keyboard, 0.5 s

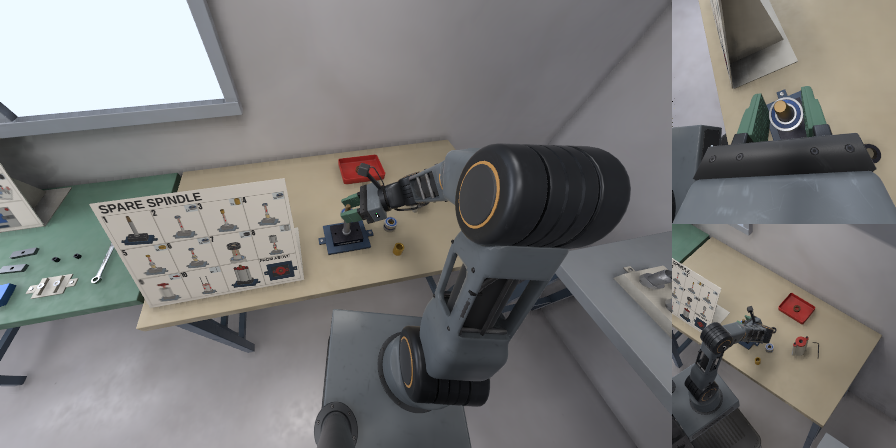R 33 489 402, -87 50 5, 6 1 100, 41. Base. Head 5 54. Camera 633, 0 81 59, 100 0 0

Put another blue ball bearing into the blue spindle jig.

> f65 x9
